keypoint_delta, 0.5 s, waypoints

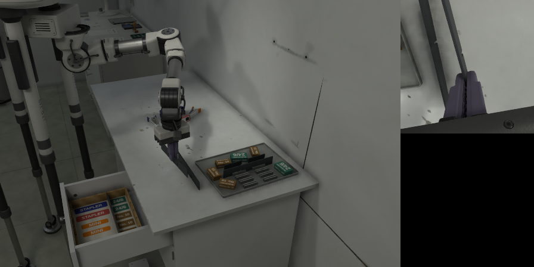R -95 717 1071, 1 100 0, -87 1 -49, 2. Base. Camera 942, 0 50 86, 100 0 0

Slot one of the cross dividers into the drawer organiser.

R359489488492500507520501496 B500500500
